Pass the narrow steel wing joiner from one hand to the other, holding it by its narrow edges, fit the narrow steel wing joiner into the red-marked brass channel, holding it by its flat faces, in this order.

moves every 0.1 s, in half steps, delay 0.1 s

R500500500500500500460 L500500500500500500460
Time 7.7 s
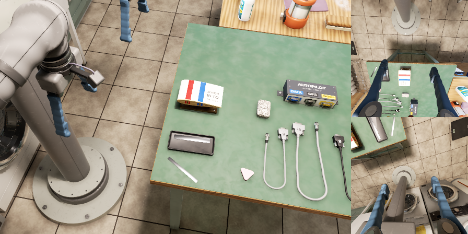C556 R441654361500600500470500405124e392612297 L471650436500600500529500596124e488611513

R508504497499502499460 L504502498501494499460
R521512495498504496460 L508504494504486498460
R545526490498506493500 L516510488508470500500
R569538484497510489500 L526514480513454498460
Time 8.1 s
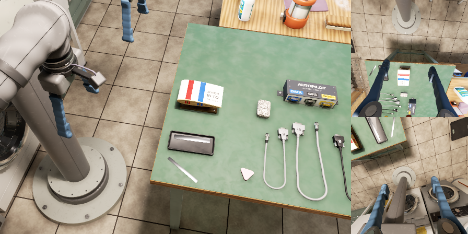C556 R443655360501600499469500405121e392613297 L471650435500600501525499597103e488611512

R587548479495512487460 L533518476515440498460
R595552476495514485460 L537520474517434499460
R599554474494514483460e530536514 L537520474518432501460
R599554474494514483460e532540516 L537520474519434503460
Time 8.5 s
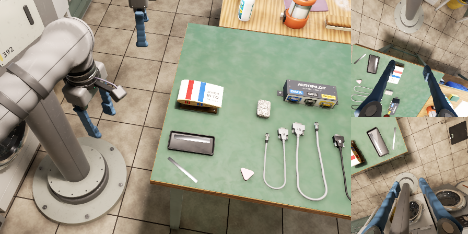C556 R457663357507600497462500407043e396616299 L477653431498599511491489599084e490610505

R599556474492514482483 L536520473517434505500
R598556476492514482500 L536520473516434506500
R598554476492514482500 L534520472516432506500
R599554474491516483500 L534520472514434508460e507510463
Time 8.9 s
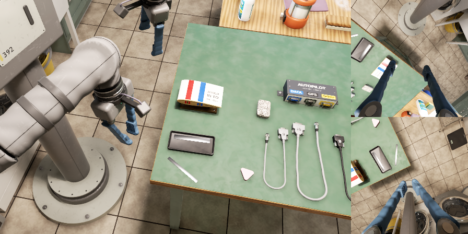C556 R474672353516598492455500411015e402622302 L483656427489598519454478586073e492610497

R599554474491514483500 L534520472515434511464
R599554474491514483500e537520531 L534520472513434512500
R599554474491514483500 L536520470512432514500e506520476
R599554474491514483500 L534520469509432514500e506524479
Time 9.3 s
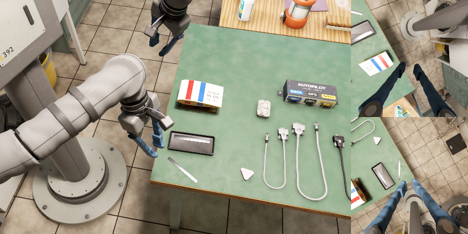C556 R490682348523596485447499415015e408627307 L489660422475595520427467560024e494613490

R598554476491514483500e541518541 L536520470508434515500
R598554476491514483500 L534520469505434515500
R597554475489514485500 L534520469504434517500
R594556475489514485500e545522555 L535520467504432517500
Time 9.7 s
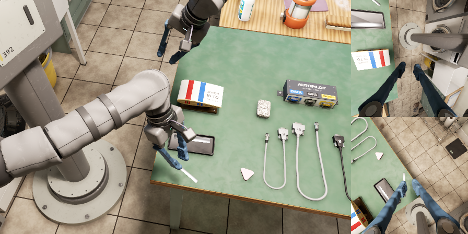C556 R507691344529593478440500420015e415630314 L495663416459591512413458526024e495618487

R583562478491514486500e541524553 L535520467502432518500
R564572483491510486500 L535520467499432518500
R542580490493508490500 L535518467497434519500
R521582495e512534522 L538518467495434517500
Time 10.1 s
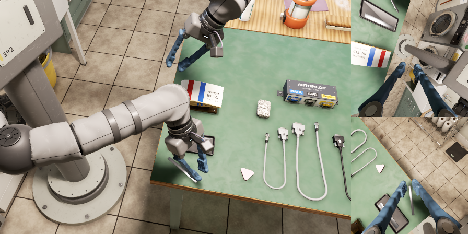C556 R520702340533590471434500424015e423634323 L500666411448585495415448490024e496627486

R510568498497504494500 L535516467494438516500
R501550499 L531516472493444513500
R500530500 L526512478493456510500
L519508485496468507500
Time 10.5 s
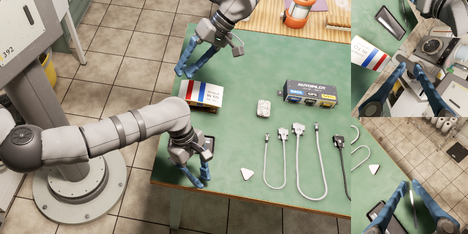C556 R522713340535588468433500426015e424640327 L506669406447580473428440464024e495638489

L511504491497480506500
L504502496499490501500
L501502499
hold
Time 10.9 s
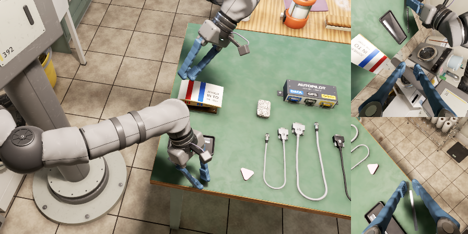C556 R522714340535588468433500426015e424641327 L508670404448578466435438457024e495642491

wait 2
R500500500500500500484
R500504500
R500510500
R500514500
